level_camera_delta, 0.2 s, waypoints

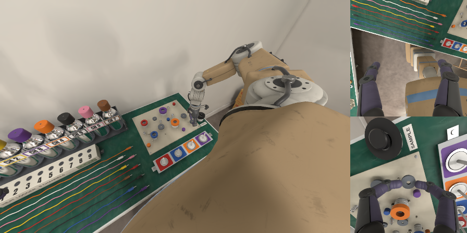R 113 625 465, 0 100 0, 17 0 -99, 24, tips 0 -21 130, 0 20 131. L -330 217 -36, 0 100 0, 65 0 76, 126, tips 0 75 146, 0 -74 147. Base. Head -49 51. Camera 665, 0 77 63, 100 0 0

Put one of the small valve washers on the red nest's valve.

R480471471500485500485t500505498i500491496 L500500500500500500500 B500500500
